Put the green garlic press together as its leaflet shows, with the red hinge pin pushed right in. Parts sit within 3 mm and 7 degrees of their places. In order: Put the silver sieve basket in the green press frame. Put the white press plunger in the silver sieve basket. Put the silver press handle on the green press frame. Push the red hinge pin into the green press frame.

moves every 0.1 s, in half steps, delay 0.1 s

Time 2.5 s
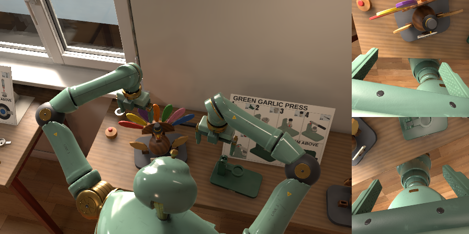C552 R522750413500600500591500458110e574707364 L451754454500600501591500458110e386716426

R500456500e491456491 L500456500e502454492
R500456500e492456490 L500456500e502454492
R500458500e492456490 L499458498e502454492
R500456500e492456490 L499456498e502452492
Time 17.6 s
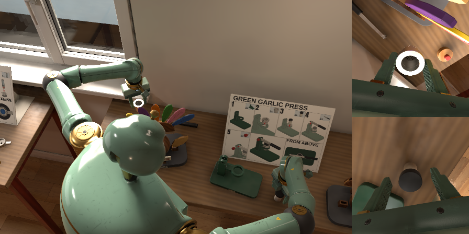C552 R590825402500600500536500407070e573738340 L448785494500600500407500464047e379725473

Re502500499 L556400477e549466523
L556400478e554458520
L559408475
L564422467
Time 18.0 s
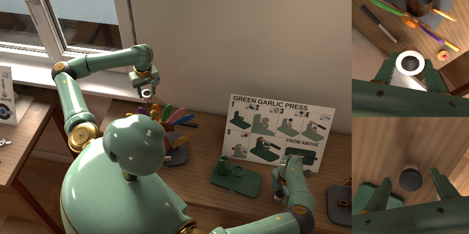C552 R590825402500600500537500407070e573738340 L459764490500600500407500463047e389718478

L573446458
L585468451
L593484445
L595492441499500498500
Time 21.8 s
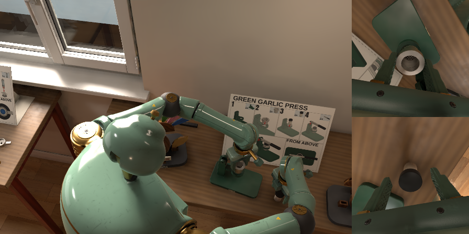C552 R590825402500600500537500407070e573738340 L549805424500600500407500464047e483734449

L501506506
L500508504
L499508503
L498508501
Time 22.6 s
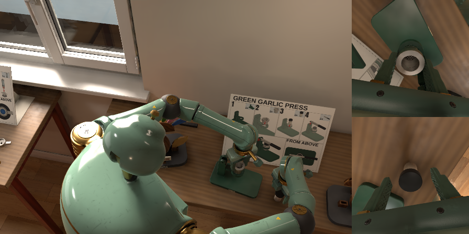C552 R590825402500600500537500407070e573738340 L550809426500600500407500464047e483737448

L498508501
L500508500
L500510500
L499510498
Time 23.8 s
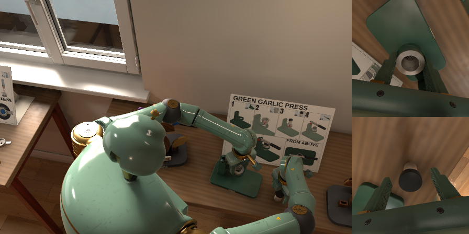C552 R590825402500600500537500407070e573738340 L550815426500600500407500464047e483741447

R500498500501500502460 L500500500500500500524
R500498500501500502460
R500500500500502500460
R497500499500502500490
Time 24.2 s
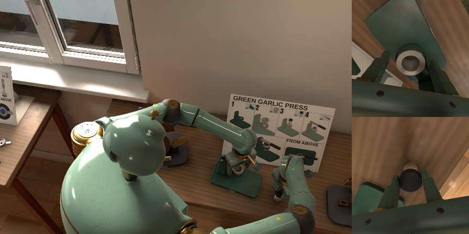C552 R590825402500600500537500407037e573738339 L550815426500600500407500464071e483741447

R497496499500500500490 L499494498
R500490500500498500490 L499488498
R496476502 L498474501500498500500
R489460504 L495458507500494500500
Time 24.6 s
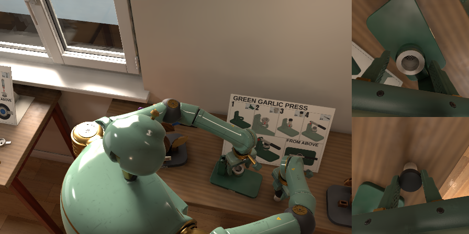C552 R590825402500600500536500407036e573737339 L550814426500600500407500464071e483740447

R473446513 L492438514500488500500
R456438524 L487424526500478500500e486444533
R437438535 L479420541498470501500e476438540
R421444543 L471426559498466501500
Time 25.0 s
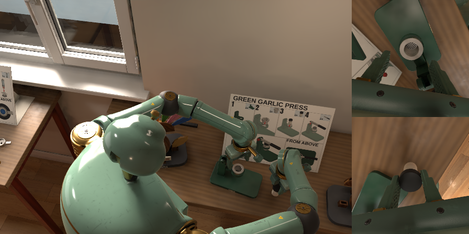C552 R585815404500600500537500407036e574731339 L548802428501600500411501455071e481732452

R411448551 L462440573500466500500
R408450553 L456458583501470502500
R410454552 L453472594499474503500
R413458550 L451480598498478501500
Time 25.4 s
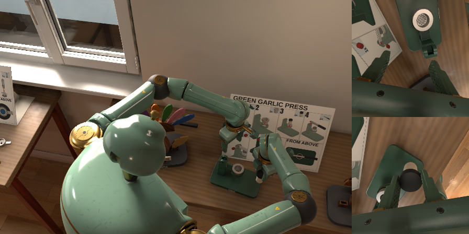C552 R568804414500600500537500407036e571725346 L541790443501600500423501436071e472723462

R423468542 L450486600500478500500
R439478534500502500500 L450486600500480500500
R461494521 L450486600501480502500
R481506511 L450486600501480502500
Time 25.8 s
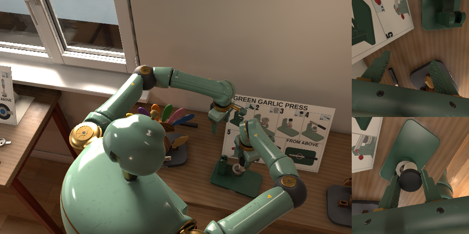C552 R552797423500600500536500407036e566721356 L531787464501600500435500424071e460721472

R493510504 L449486599500480500500e452488524
R497508499 L449486599500480500500e454490520
R499504498 L449490594500480500500
L447502586501480502500
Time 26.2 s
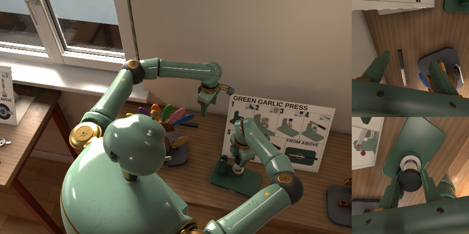C552 R550798425500600500536500407036e565722358 L521784485501600500446500416071e449719477

R500498500 L441518571503482501500
L434538550502484499500
L427556533500486500500
L425568521500486500500
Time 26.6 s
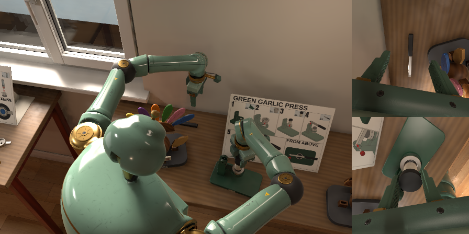C552 R550799425500600500536500407036e565723358 L508787500500600500458500409071e439722481

L424576514500486500500
L422578511500488500500
L422578511500488500500
L426576511500488500500e450524500
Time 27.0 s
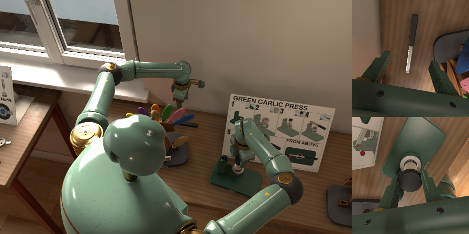C552 R550799425500600500536500407036e565723358 L492803504500600500467500406071e425729484

L438568511500490500500
L454558507500492500500
L470542503
L485524501
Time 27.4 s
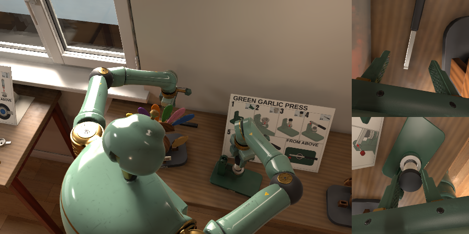C552 R549799425500600500536500407036e565722358 L479818506500600500474500403071e417734483

L496510500
hold
hold
hold
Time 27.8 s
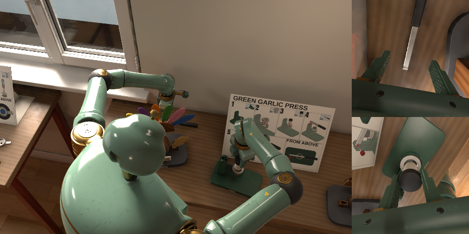C552 R550799425500600500536500407036e565722358 L477821506500600500475500403071e416736483

hold
hold
R499498498
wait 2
L501500497500500500480
R500500500 L501502497
R502504499 L499506498
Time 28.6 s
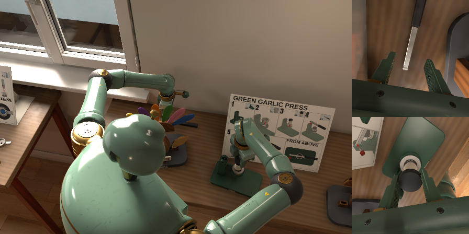C552 R549799425500600500536500407036e565722358 L478821506500600500475500403051e416736483

R502508499 L498508501
R502510499 L500510500
R500510500 L500510500
R500510500 L500510500
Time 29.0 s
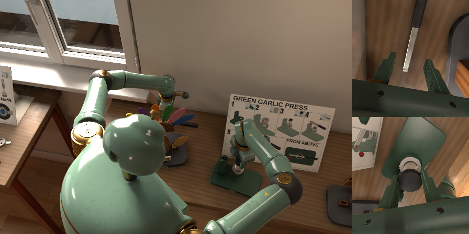C552 R550800425500600500536500407036e565723358 L478823506500600500475500403051e417737483

R499510498 L499510498
R499510498 L499510498
R499510498 L498510501
R500510500 L498510501500498500500
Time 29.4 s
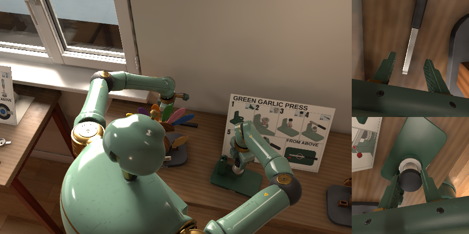C552 R550803425500600500536500407036e565725358 L478825506500600500475500403051e417738483

R500510500 L500510500
R499510498 L499510498
R499510498 L499510498
R499510498 L500510500
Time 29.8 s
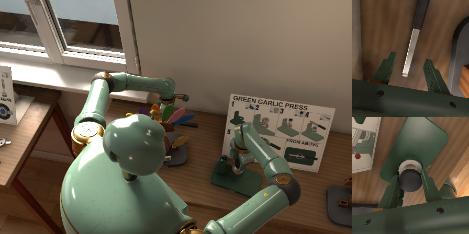C552 R550805425500600500536500407036e565726359 L477828506500600500475500403051e418739483

R500508500 L500510500
R500508500 L500510500
R499510498 L499510498
R499510498502500499500 L499510498
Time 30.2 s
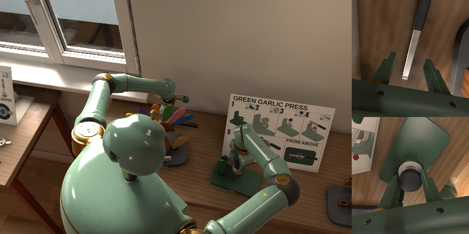C552 R550807425500600500536500407036e565727359 L478830506500600499475500403051e419741482

R500510500 L500510500
R500510500 L500510500
R499508498 L498510501
R499506498 L498510501
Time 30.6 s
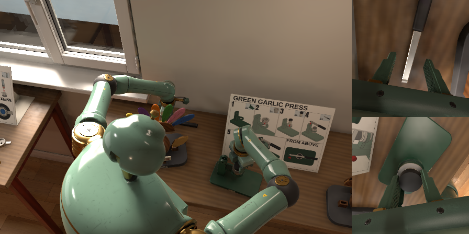C552 R550810425500600500536500407036e564729359 L478833506500600499475500403051e420742482

L499510498
L499508498
hold
L500500500
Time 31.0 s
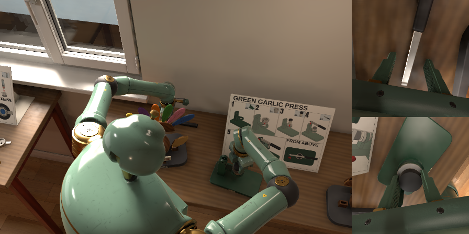C552 R550810425500600500536500407036e564729359 L477835506500600500475500403051e420743482

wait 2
R500500500500500500524 L500498500502500499460
L500498500502500499460
L500498500500500500460
L499500498500500500480
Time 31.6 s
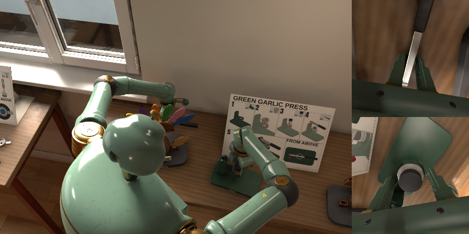C552 R550811425500600500536500407060e564730359 L477835506501600500475500403012e420743482

hold
hold
R499496498 L500496500
R499488498 L499490498
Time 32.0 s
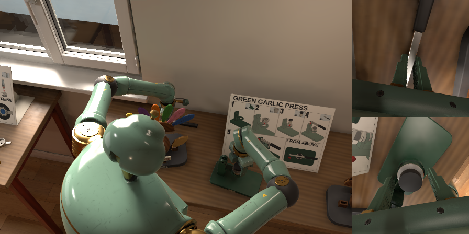C552 R550811425500600500536500407060e564730359 L477835506501600500475500403012e420743482

R503476496 L502474499
R507464487 L505454497
R514460472e521482468 L516432496
R526460452e529478450 L526416493498502501500e504458507
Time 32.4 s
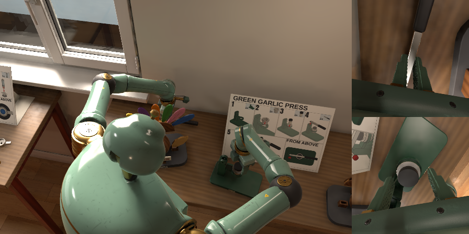C552 R551805423500600501536500407060e566727357 L478828506501600500475501403012e419741482

R540466431 L535406490498504501500e513454507
R551472413 L543398488500504500500e519452506
R554480402 L550394487500504500500
R555480400 L550394487500506500500
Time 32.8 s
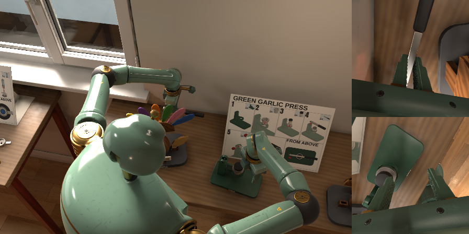C552 R559799408500600501536501407060e573722343 L486809504500600500473500404012e420732484

R553482405 L550394487
R545484416 L550396487500504500500
R537488434 L549404482500504500500
R523492455 L553418471500506500500
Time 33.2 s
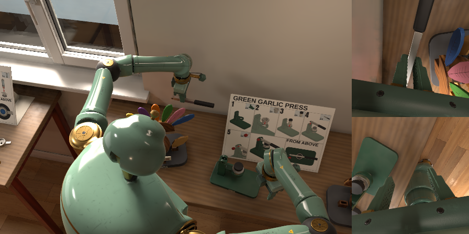C552 R569795390500600501536501407060e577718323 L496787502500600500470500405012e426723483

R512496475 L557438455
L563460436500504500500
R501500497 L567478422500504500500e559480484
L569488414499504498500e562478480
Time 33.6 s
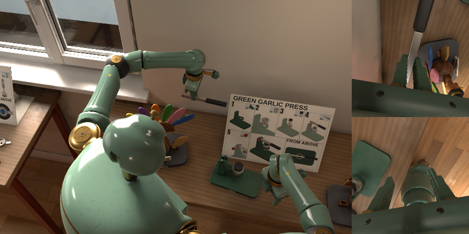C552 R572794386500600501536501407060e577718317 L509776491500600501467501406012e436716481

L567494411499504498500e563486477
L567496409e565492473
L564500408500504500500e570496469
L561510407e568498465
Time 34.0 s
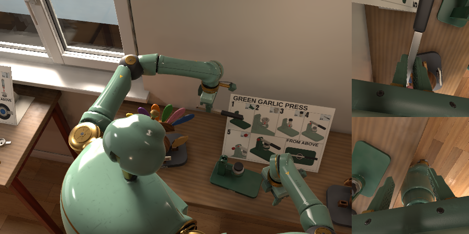C552 R572794386500600500536500407060e577717317 L523775473500600500465501406012e449713476

L554522407499504498500
L549532407499504498500
L544540405
L541544405499504498500
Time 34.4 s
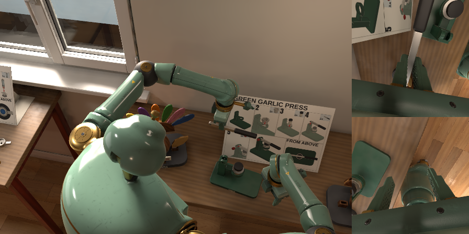C552 R572794386500600500536500407060e577718317 L535781453500600500462500407012e463714469

L540544407
L540544410
L535540422500502500500
L526536438
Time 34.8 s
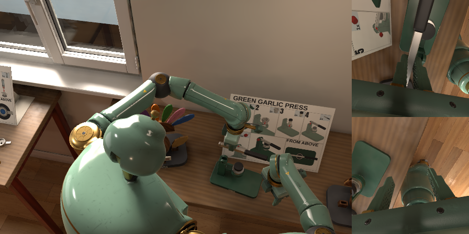C552 R572794386500600500536500407060e577718317 L543791434500600500461500408012e475719459

L515530460499502498500
L506522481
L502514495
L500508500
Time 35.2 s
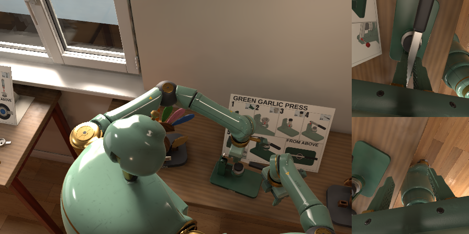C552 R572794386500600500536500407060e577718317 L546797427500600500460500408012e481724453

L500504500
hold
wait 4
L498500501
L498504501
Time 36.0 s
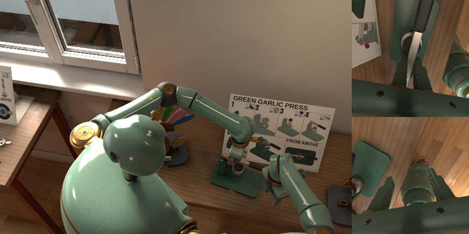C552 R572794386500600500536500407060e577718317 L546798427501600500460500408012e481725453

L498508501
L497508499499502498500
L497506499
L497504499
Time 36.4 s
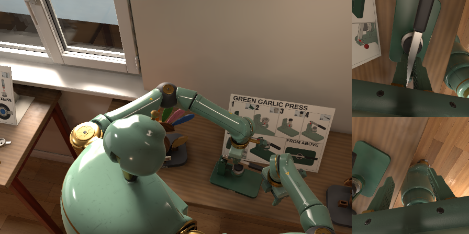C552 R572794386500600500536500407060e577718317 L546799427501600500459500409012e481726453

L498504501
L498506501
L498508501
L498510501
